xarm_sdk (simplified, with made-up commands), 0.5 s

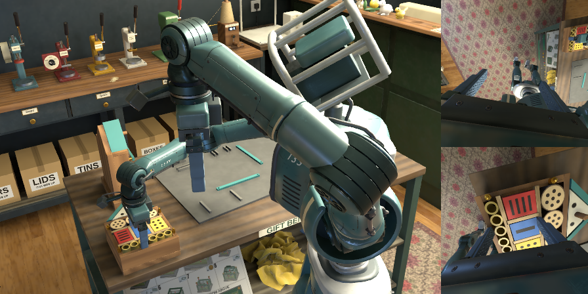R 517 -183 87, 5 -11 -99, 39 -91 12, 90. L 327 228 535, 0 0 -100, 0 -100 0, 110. Base. Camera 319 911 935, -4 -88 -48, -100 8 -5
right.set_servo_cartesian([516.8, -183.4, 86.9, 172.9, -0.3, 23.0])
right.set_gripper_position(699)
left.set_servo_cartesian([327.3, 228.0, 535.4, 180.0, 0.0, 0.0])
left.set_gripper_position(850)
base.move(0.0, 0.0, 0.0)

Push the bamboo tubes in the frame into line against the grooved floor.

right.set_servo_cartesian([487.3, -200.1, 86.3, 172.9, -0.3, 23.0])
left.set_servo_cartesian([327.2, 228.1, 535.4, 180.0, 0.0, 0.0])
